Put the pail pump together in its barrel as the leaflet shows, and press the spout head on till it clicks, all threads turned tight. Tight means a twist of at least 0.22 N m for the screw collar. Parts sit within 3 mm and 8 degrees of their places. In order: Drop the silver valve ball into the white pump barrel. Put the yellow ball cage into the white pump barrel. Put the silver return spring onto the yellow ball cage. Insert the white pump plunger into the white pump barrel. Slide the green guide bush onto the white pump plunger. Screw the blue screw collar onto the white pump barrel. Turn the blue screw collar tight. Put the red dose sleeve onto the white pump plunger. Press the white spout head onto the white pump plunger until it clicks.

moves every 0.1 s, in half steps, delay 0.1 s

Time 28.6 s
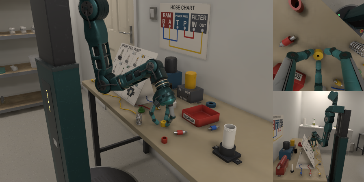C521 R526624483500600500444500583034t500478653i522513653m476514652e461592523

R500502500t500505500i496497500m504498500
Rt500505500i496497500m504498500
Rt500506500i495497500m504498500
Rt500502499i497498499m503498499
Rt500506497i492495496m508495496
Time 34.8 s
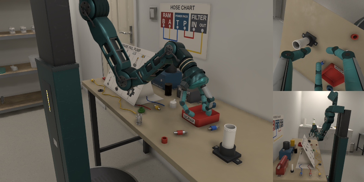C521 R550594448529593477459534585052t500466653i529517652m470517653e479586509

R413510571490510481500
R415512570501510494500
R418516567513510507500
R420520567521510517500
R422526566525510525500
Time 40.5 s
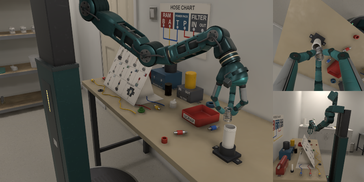C521 R575586427501600499449501586023t500483653i519511652m483510653e515544481

hold
R502502500
hold
R500502502
hold
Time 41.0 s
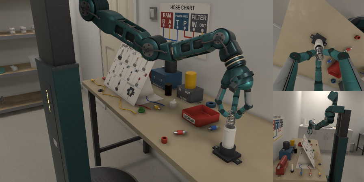C521 R576588427500600500448500586023t500483653i519511652m483510653e515543481

hold
hold
R500506500
R500514500
R500522500
R500524500
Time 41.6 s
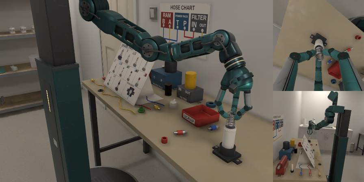C521 R576590427500600500448500586023t500483653i519511652m483510653e515544481

R500528500
R500528500
R500524502
R500518500
hold
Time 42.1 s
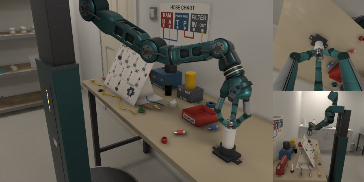C521 R576597427500600500448500586023t500483653i519511652m483510653e514545481

R500502500
hold
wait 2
R500498500t500502499i497498499m503499499
R500496500t500501500i499500500m501500500
Rt500499500i501500500m499500500
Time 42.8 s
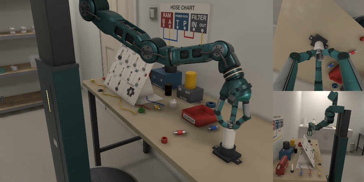C521 R576597427500600500448500586024t500482653i520511652m482510653e514545481

R500494502t500498500i502501500m499501500
R499482506t500498500i502501500m498501500
R498470516500498498500t500497500i503501500m497501500
R496466542500496492500t500490500i507504500m493504500
R492466568499496485500
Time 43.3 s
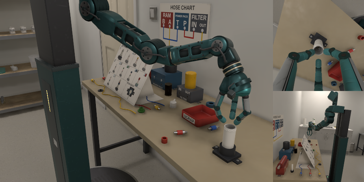C521 R576592431503600500447502585033t500477653i523513653m479512653e513550483

R487468589501498480500i504502500
R484468601501498478500i501500500
R483470611501496478500
R485470614501496478500
R487472612501496478500
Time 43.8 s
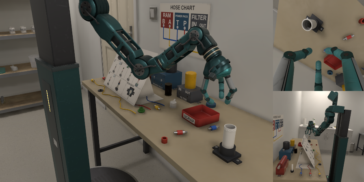C521 R573583457523597500446513583044t500470653i527515653m474515653e504569498

R487472612501494478500
R487472612501494478500
R489472613499494479500
R491474613499494479500
R491474613501494480500
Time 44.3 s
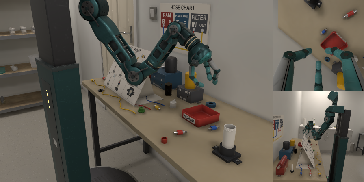C521 R570576486542591500446525580044t500470653i527515653m474515653e497579513

R491472613501494480500
R494472612500492482500
R494474612498492481500
R494474612498492481500
R491476613498492483500
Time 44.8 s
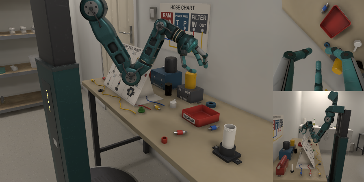C521 R568569515557582502447535577044t500470653i527515653m474515653e491583527

R492476611497490485500
R488478610496490485500
R485478612495490486500
R479480612495488488500
R475482611492488490500
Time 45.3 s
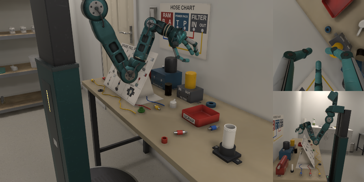C521 R565562544567574505445545570044t500470653i527515653m474515653e485585541

R471486610492488492500
R467490609491488494500
R463492608493488496500
R460492608492488498500
R454494604490488500500
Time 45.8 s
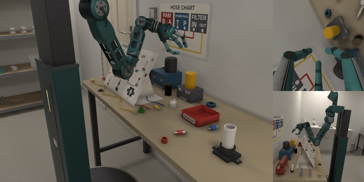C521 R556559573571570506441554561044t500470653i527515653m474515653e479583554

R450498603489486502500
R446500602491486504500
R445502600490488508500
R444502597489488510500
R442506597489486512500
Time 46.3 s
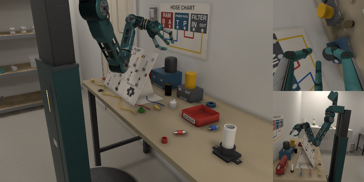C521 R541559599567574506433557548044t500470653i527515653m474515653e473579568

R442510597489486512500
R442514597488488514500
R442518595490488516500
R442522595489486518500
R444528596489486518500
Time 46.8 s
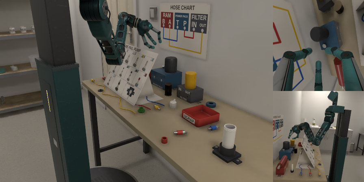C521 R525564624557582505422552534044t500470653i527515653m474515653e467571581

R446532594491488520500
R447538592490488522500
R447540590492486523500
R446546588492486523500
R447552584492486525500
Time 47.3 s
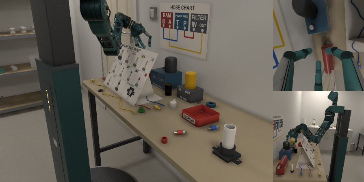C521 R511574648540592502410539520044t500470653i527515653m474515653e463560593

R444558579493486527500
R441564572495486528500
R438570561495484530500
R435576548497484530500
R438574528499484529500
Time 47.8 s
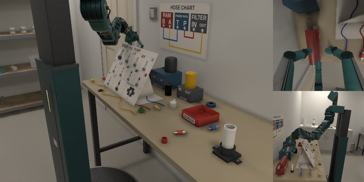C521 R494592665516599499401516506044t500470653i527515653m474515653e461547602

R442566509500484527500
R456552495501488521500
R471534491501492513500
R485518492501496506500
hold
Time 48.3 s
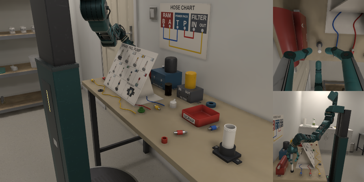C521 R483603665501600500400501497044t500470653i527515653m474515653e459552599

hold
hold
hold
R500514500t500505500i497498500m504498500
R498530500t500506500i495497500m505497500
R498538500t500506500m505497500
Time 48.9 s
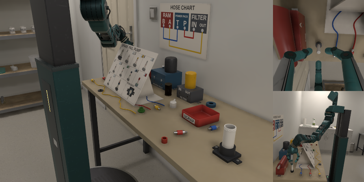C521 R483607665500600500400500497038t500474653i525514653m476514653e459552599

R500534500t500506500i495497500m506497500
R500528500t500506500i495497500m506497500
R500520500t500506500i495497500m506497500
R500510500502500500500t500506500i495497500m506497500
Rt500506500i495497500m506497500
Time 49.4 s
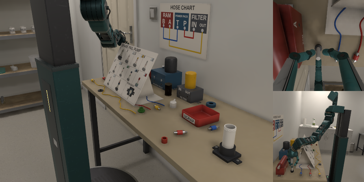C521 R483613665500600500400500497020t500483653i518510653m484509653e459552599

Rt500506500i495497500m506497500
Rt500506499i495497499m506497499
Rt500506499i495497500m506496499
Rt500503499i497498499m504498498
Rt500505497i493496496m508495495
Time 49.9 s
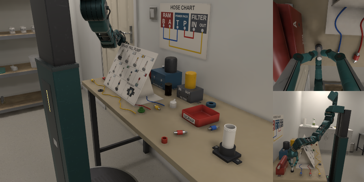C521 R483613665500600500400500497010t500488653i514508654m489507654e459553599

Rt500509495i489494493m512493492
R500498500t500510495i488493493m513493492
R500484500
R504464501500498500500i489494494m512493493
R518436500499494498500
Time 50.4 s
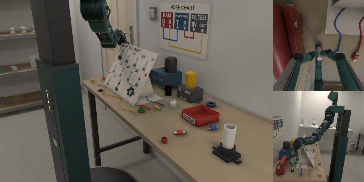C521 R483610665500600500400500497009t500489653i513507652m489506653e459553599

R534414496499492496500
R544406480497494495500
R551410461497496497500
R552422438497498497500
R551432424
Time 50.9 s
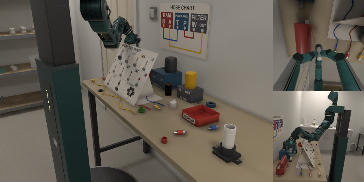C521 R494587658504600499400503492009t500489653i513507652m489506653e465555597

R553446416499502494500
R560454414503502488500
R564462415509502482500
R568466416514504477500
R566466421517504471500
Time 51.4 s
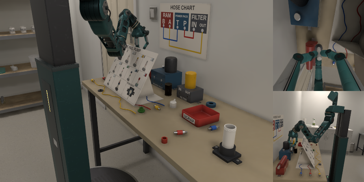C521 R511575636516599505401516494009t500489653i513507652m489506653e470566586

R562464431522502470500
R551456442524502469500
R541450448525502471500
R539446441527502474500
R544446430527502474500
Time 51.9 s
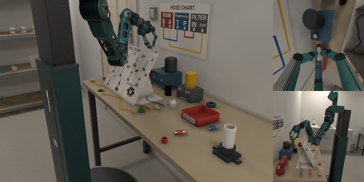C521 R524563621540588526409541503009t500489653i513507652m489506653e472576574

R553458418524502477500
R560474414521504482500
R562492422517504490500
R556504437514502495500
R541508457509502498500
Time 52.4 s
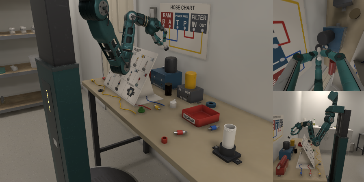C521 R540557601552576540415551513009t500489653i513507652m489506653e478582559

R525506473506502499500
R511502488
hold
hold
hold
B500500494
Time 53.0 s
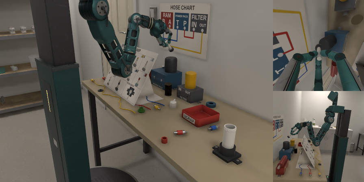C521 R543558598552574542415551515009t500489653i513507652m489506653e479583555

B499500484
B498500471
R500500498 B498500459
R501500496 B498500448
B497500440
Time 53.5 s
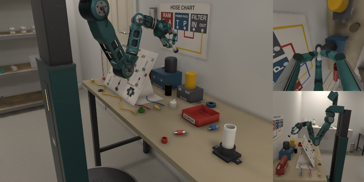C521 R551558585557575535418551525009t500489653i513507652m489506653e482583550

R502500498 B496500432
B496500426
B496500421
B496500419
B496500418
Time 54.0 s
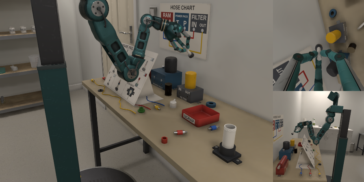C521 R564558551564575519427551546009t500489653i513507652m489506653e488583535

B497500419
B497500423
B496500428
B496500434
B497500442
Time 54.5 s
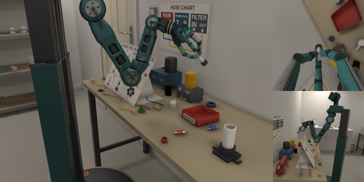C521 R567558514567575501442551564009t500489653i513507652m489506653e490583520

B498500451
R501500502 B498500462
B499500474
B499500486
R499500503
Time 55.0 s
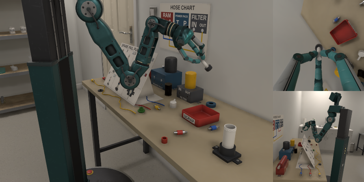C521 R565558497566575493451551570009t500489653i513507652m489506653e490583513

hold
hold
hold
hold
hold
R502504485499502505500
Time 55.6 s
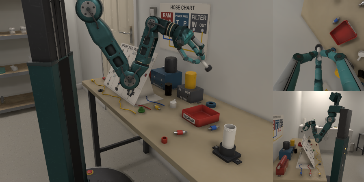C521 R565558498566575493451551570009t500489653i513507652m489506653e489583513

R507510465497504511500
R513518436494504513500i488494494m512494494
R517526412493506516500
R520530394497506523500
R521530392503506528500
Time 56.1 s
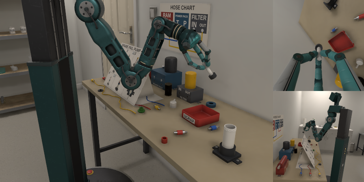C521 R568563480555583487447546571009t500489653i513507652m489506653e494581505

R523530391508504533500
R523530391509504534500
R521530392509504534500
R521530392508504533500
R523530391508504533500
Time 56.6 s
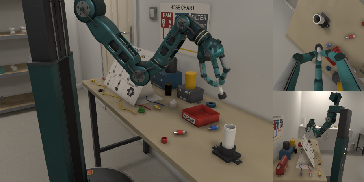C521 R574572451527596493439523576009t500489653i513507652m489506653e506568487

R524530392509504534500
R520530406507504531500
R516528422506504525500
R510526452503502517500
R506522475502500508500m512494493
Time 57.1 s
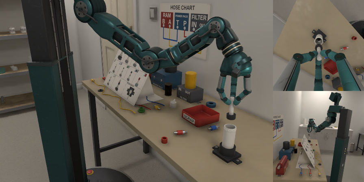C521 R577580429501600500438501578009t500489653i513507652m489506653e514551473

R503514493499500503500
Rt500506497i492496495m509496495
Rm509496495
Rm509496495
Rm509496496
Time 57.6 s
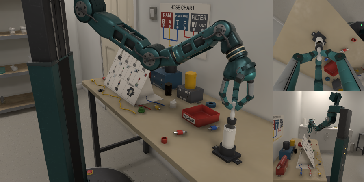C521 R578582428500600500438500578009t500489653i513507652m489506653e515550473

Rm509496496
Ri492496496m509496496
Ri492496496m509496495
Ri492496496m509496495
R496500498503500498500i492496496m509496495
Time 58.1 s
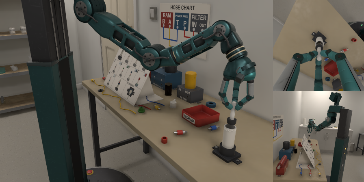C521 R578582428500600500438500578009t500489653i513507652m489506653e515550473

R493502492504500495500i492496496m509496495
R493508492i492496496m509496495
R495512496502500499500m509496496
R499514498m509496496
R500518500m509496496
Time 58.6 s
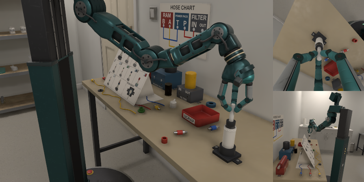C521 R577584427502600502438500578009t500489653i513507652m489506653e513552472

R501524502m509496495
R498528501m509496495
R500524500m510496495
R500518500m509496496
R500510500m509496496
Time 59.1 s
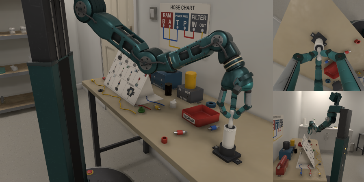C521 R577590427502600502438500578009t500489653i513507652m489506653e512554473

Rm509496496
Ri492496497m510496495
Ri492496497m510496495
Ri492496496m510496495
Ri492496496m510496495
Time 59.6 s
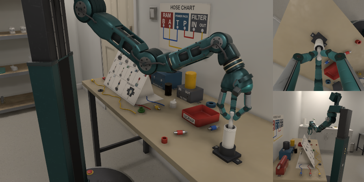C521 R577590427502600502438500578010t500488653i513508652m489507653e512554473

Ri492496496m510496495
Ri492496496m510496495
Rt500505497i494497497m507497496
R500498500t500502499i498499499m503499499
Rt500499500i501500500m499500500
R500496500t500499500i501501500m499501500
R500494500t500498500i502501500m498501500
R500480500t500498500i502501500m498501500
R500466504499500498500t500493500i505503500m495503500
R494454525494500490500t500489500i509505500m491505499
R485452549491498482500t500485500i513508500m487507499
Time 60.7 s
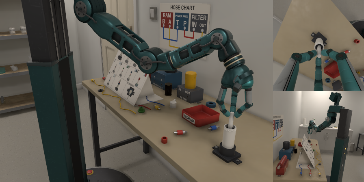C521 R577585428503600501438501578019t500483653i517510652m485509653e512555474

R472468578487498475500t500488500i510506500
R463488597485498472500i505503500m493504500
R450506607486498469500
R445512606486498469500
R438520603486498469500
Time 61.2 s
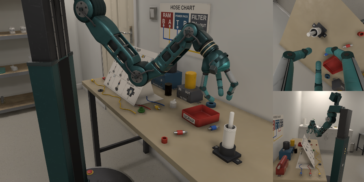C521 R568580450528595489440526576046t500469653i528516652m473515652e496577491

R433528599487498471500
R429534595491498477500
R429536587496496486500
R428540581501496495500
R424544576506496499500
